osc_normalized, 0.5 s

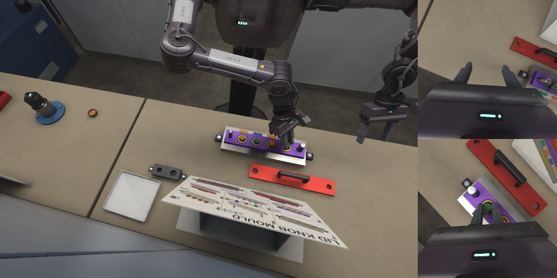R 442 182 74, 32 34 -88, 73 -68 0, 19. L 421 433 142, 49 12 -87, 25 -97 0, 70. Base. Camera 825 -18 767, -45 -12 -88, -17 98 -4

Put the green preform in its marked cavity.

[0.002, 0.001, -0.066, 0.000, 0.000, 0.000, 0.77, 0.000, 0.000, 0.000, 0.000, 0.000, 0.000, -0.26, 0.000, 0.000, 0.000]
